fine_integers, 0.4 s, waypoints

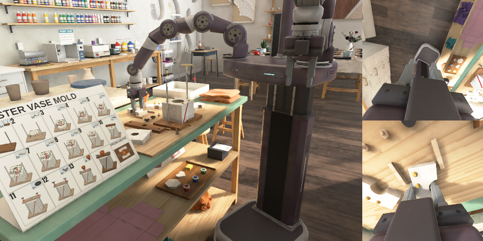R 402 -560 893, -1 1 -100, 100 8 -1, 39. L 341 288 1156, -1 -1 -100, 35 -94 0, 42. Base. Camera 1047 649 1307, -58 -74 -34, -78 62 -3
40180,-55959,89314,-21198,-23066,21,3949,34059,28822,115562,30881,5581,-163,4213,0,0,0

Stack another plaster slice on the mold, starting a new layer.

40061,-55708,92634,-21365,-22945,6,3156,34029,28852,115568,30866,5579,-162,4213,9,6,0
